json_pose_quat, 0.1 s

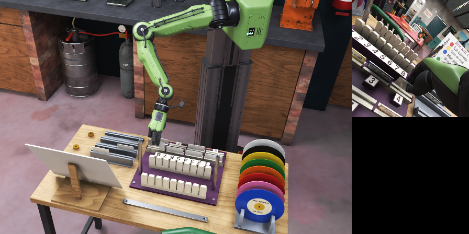R 346 -516 856, 5 -16 -99, 86 -49 12, 0, tips 15 42 124, 23 54 125, 7 54 125, -10 43 56. Base. Camera 1568 -836 1956, -76 25 -60, 28 96 4
{"arm": {"position": [0.346, -0.516, 0.856], "rotation": [0.082, 0.862, 0.499, -0.017], "gripper": 0.000, "thumb": [0.015, 0.042, 0.124], "index": [0.023, 0.054, 0.125], "middle": [0.007, 0.054, 0.125], "ring": [-0.010, 0.043, 0.056]}, "base": [0.000, 0.000, 0.000]}

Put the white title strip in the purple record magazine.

{"arm": {"position": [0.347, -0.516, 0.856], "rotation": [0.082, 0.862, 0.500, -0.016], "thumb": [0.017, 0.059, 0.117], "index": [0.022, 0.046, 0.122], "middle": [0.006, 0.047, 0.121], "ring": [-0.010, 0.042, 0.056]}}
